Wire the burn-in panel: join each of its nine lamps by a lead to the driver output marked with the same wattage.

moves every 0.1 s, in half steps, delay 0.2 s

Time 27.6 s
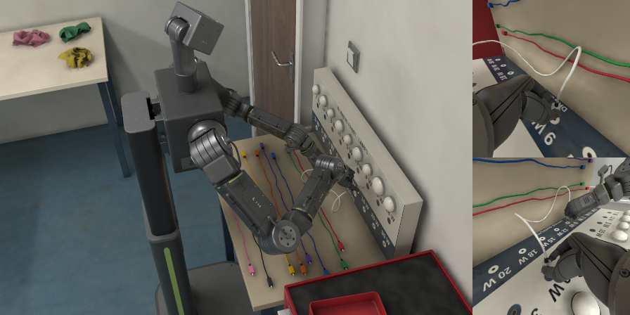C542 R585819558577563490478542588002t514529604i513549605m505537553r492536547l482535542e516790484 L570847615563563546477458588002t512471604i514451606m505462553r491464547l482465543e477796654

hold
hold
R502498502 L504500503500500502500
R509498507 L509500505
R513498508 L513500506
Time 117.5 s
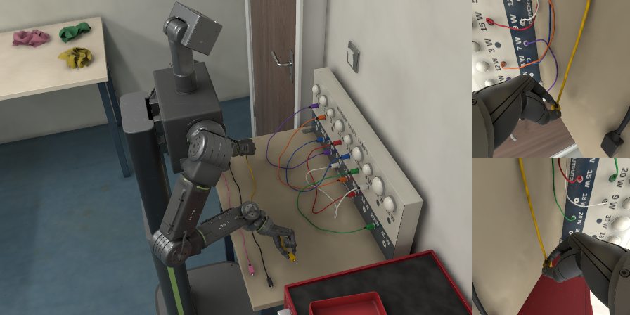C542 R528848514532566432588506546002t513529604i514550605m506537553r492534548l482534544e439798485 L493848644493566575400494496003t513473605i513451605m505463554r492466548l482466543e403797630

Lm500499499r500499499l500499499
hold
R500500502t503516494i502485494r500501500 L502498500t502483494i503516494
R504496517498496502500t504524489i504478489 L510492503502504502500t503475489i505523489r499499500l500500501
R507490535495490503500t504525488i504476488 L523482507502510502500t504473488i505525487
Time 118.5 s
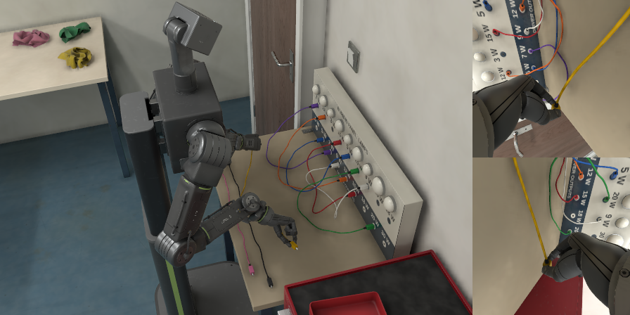C542 R530845526539565434582509557002t513530604i514550605m506538553r492536547l482535543e442800488 L501842646501564577401491509002t513472604i513451606m505462553r491464547l481465543e407798636

R530464630491460507500 L593426530506540511500
R528464629491462507500 L595424530506542511500
R528464629491462507500 L592426532505540509500
R528464629491462507500 L594424532505540509500
R528464629491460507500 L593426530505540509500
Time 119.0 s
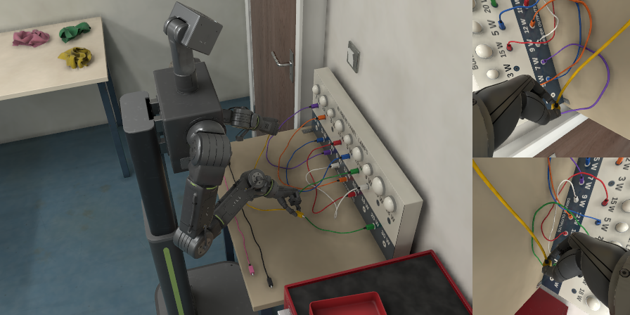C542 R536837553553562442563518576002t513530604i514550605m506538553r492537547l482535542e453808500 L521827653518561577409482536002t513471604i513451606m505462553r491464547l481465543e422798654

R528462627491460505500 L591428529506542511500
R528462625493460505500 L587436527506542511500
R528462625493460503500e580500574 L579460526505540511500
R526462627496460501500e604492562 L570494522505540509500
R526462627496458501500e628482551 L552542516505540509500
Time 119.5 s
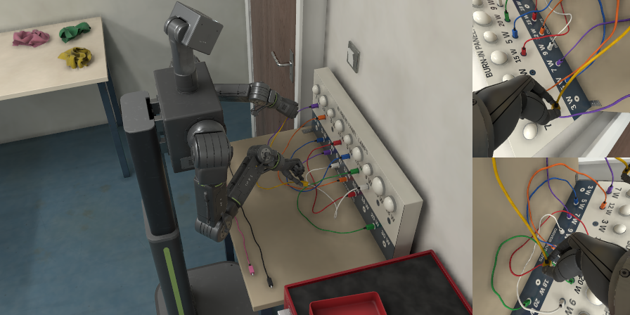C542 R543829581565561454538526589002t513530604i514550605m506538553r492537547l482535542e468812518 L541812660535560572425473560002t513471604i513451606m505462553r491464547l481465543e441791671

R526464625495460503500e645470547 L535582509505540509500
R529464623493460505500e650454554 L520610505505540511500
R529464623491460507500e646438564 L510620503505540511500
R533464624489460508500e639418573 L503618508506542511500
R537468621486460512500e628402579 L501610518506540511500
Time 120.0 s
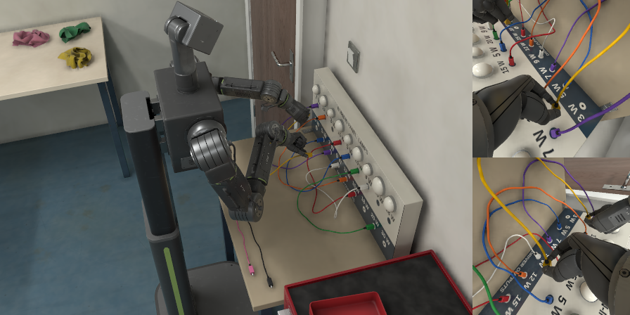C542 R549822610575560472511532594002t513530604i514550605m506538553r492537547l482535542e493808531 L552824663550561561448465578002t513471604i513451606m505462553r491464547l481465543e449785676

R552480600484464512500e611398571 L499592538505538511500
R566494576486468512500e593402556 L502570553503532508500
R570504545491476509500t505524489l500501500e570418534 L508544554503524505500
R561508523497484506500e550438519 L514524540504514503500
R539504508e529462508 L511508522502508502500
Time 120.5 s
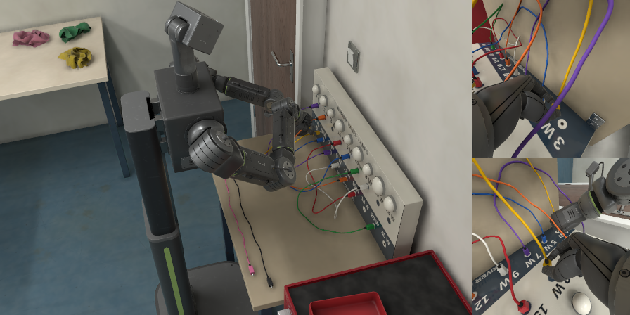C542 R559818633577562485483543589002t513530604i514550605m506538553r492537547l482535542e519789546 L553845670561563548474459587002t513471604i513451606m505462553r491464547l481465543e453782679

hold
hold
hold
R498500498
hold
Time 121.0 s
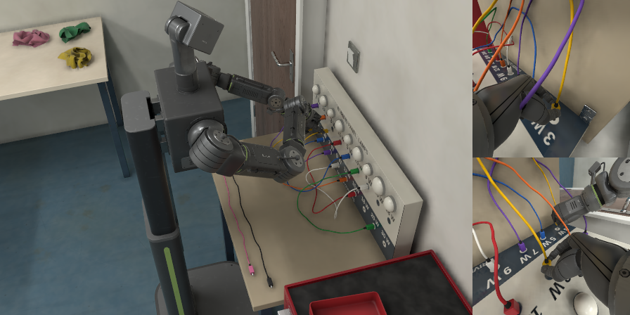C542 R565819635577563488478543588002t515530604i514550605m506538553r492537547l482535542e525781548 L555847674563563545479458588002t513471604i513451606m505462553r491464547l481465543e456780680

Rt502525489i504476488
R499498496 L497498495
R497498495 L497498493
R497498495
hold
hold
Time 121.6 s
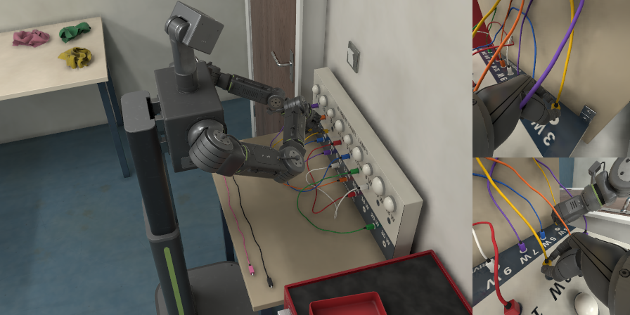C542 R566819635577563488478543588002t515530604i513550605m506538553r492537547l482535542e525781548 L555847674562563545478458588002t513471604i513451606m505462553r491464547l481465543e456780680

R504500503500498500500 L504498499
R511502508e506484511 L510498501502498498500
R515502510t501525488e510478514 L514496502
R513500506e513478510 L514496502
R510498499e512482504 L512496500
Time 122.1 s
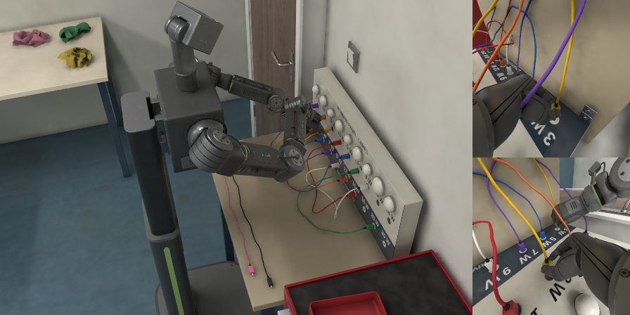C542 R567819636577563489478543588002t515530604i513550605m506538553r492537547l482535542e526780549 L556848674562563546478458588002t513471604i513451606m505462553r491464547l481465543e457780679

R509494495e510484499 L508498499
Re508486497 L504498499
R505496495
Rt501524489
hold
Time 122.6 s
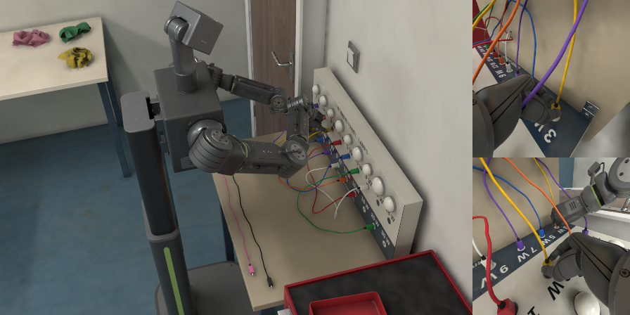C542 R568819637577563489477543588002t514530604i513550605m506538553r492537547l482535542e528776549 L558847675563563547477457588002t513471604i513451606m505462553r491464547l481465543e459781679

hold
R505496497t501528486i506472485 L502498498t503470486i506531483l500500499
Rt501529485i506471484e506490499 L504498499t504469485i507532482
R511496495 L508498501
R515498496e510482501 L512498502t504469484
R519500497e510480503 L516498504
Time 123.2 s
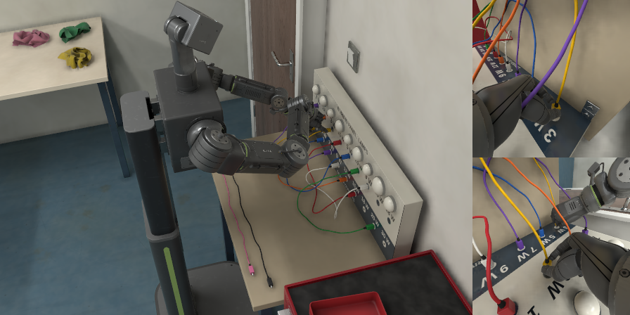C542 R568819637577563489477543588001t514530604i513550605m506538553r492537547l482535542e529776549 L558847675562563547477457588002t513471604i514451606m505462553r491464547l481465543e459781678

R523500497e512478504 L520498505
R525500497e509480505 L521500507
R527500498e510480503 L523500507
R527502498e508480503 L523500509
R529504496500500498500t502529485e508482503 L525500510
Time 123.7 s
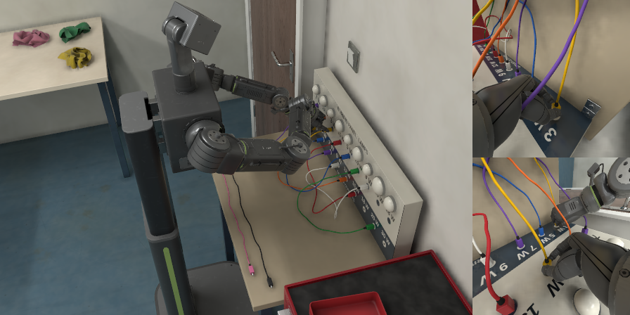C542 R570818637577563489477543588001t514530604i514550605m506538553r492537547l482535542e531772550 L559847675562563546478458588002t514471604i513451606m505462553r491464547l481465542e461781678

hold
hold
R527506496
hold
hold
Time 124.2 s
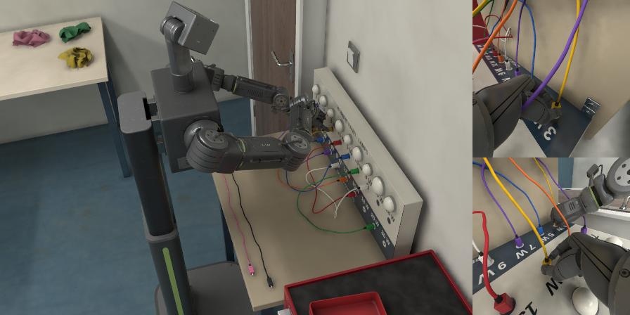C542 R570818637577563490477542588001t516531604i514551605m506538553r492537547l482535542e532769550 L560847675562563546478458588002t515471604i514451606m505462553r491464547l481465542e463781677

hold
hold
R507498497t500515494i502484494e506490499 L504498499t502473487i506530484m500501501r500500501l500500501
R494496497t500499500i500499500e510484499 L493498495t500486495i503516493m500501504r500501504l501501503
R492496499i500501500e510484499 L491498495t498502500i500499499m500501507r500502506l501502505
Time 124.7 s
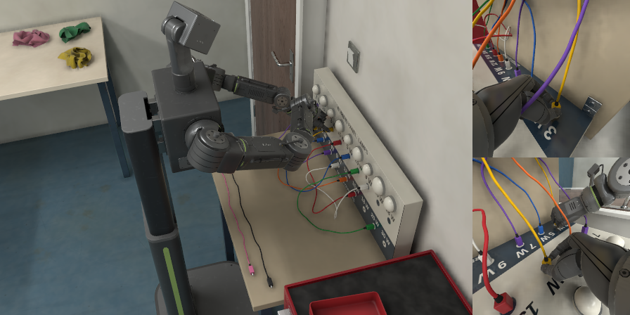C542 R571818637577563490477542588001t517531604i514551605m506538553r492537547l482535542e532769550 L561847675562563546478458588001t515470604i514451606m505462553r491464547l481465542e463781677

R492496499t500499500i500501500 L491496493t498508500i498492499m500501507r500502506
R484490498t500499500i500501500 L485490490t498508500i498491499m500500505r500501504
R474480498t500498500i500502500 L478480485t498507500i498492500m500500503r500501503l500500501
R464470501t498493500i500505500m500499504r500499503l500499503 L471470480t499502500i499497500r500500502l500500501
R457466502t497493500i499504500m500500505 L465466475l500500501
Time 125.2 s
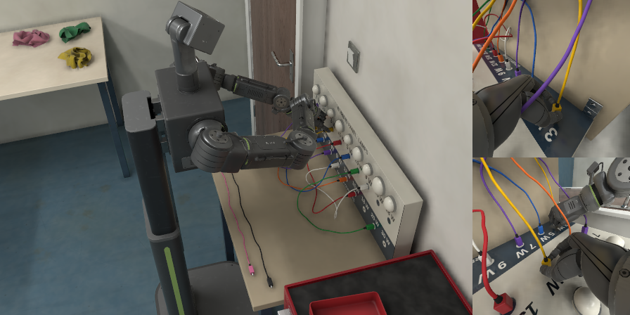C542 R571818637577563489477543588005t517528604i514554605m506538553r492537547l482535542e534767550 L560847674562563546478457588011t513477604i513445605m505464561r492466554l482467548e460781678

R459468504t497495500i499502500m500500505r500498505l501498505 L467466475t500499500i500501500l500500501
R465472503t497498500m500500505r500500503l500499502 L473472478l500500501
R478482501r500499505l501498503 L482482485
Rm500499503r500499503 Ll501500501
Rm500500502r500499503 L497496495
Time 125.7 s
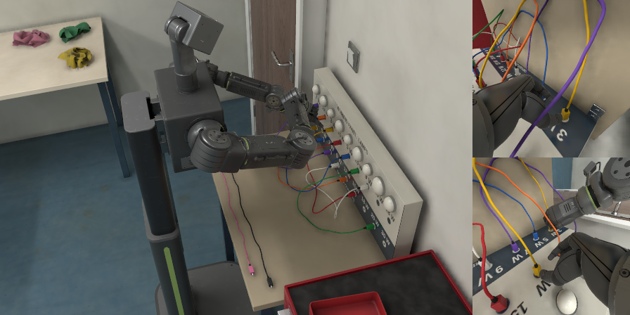C542 R562812638577563489477542588014t514521604i513558605m506537559r492535552l482533547e535766549 L553841670563563547477457588014t512479604i512442605m505464562r492466556l482467549e454778681

Rl500500501
hold
hold
Rl500501501
R498496498
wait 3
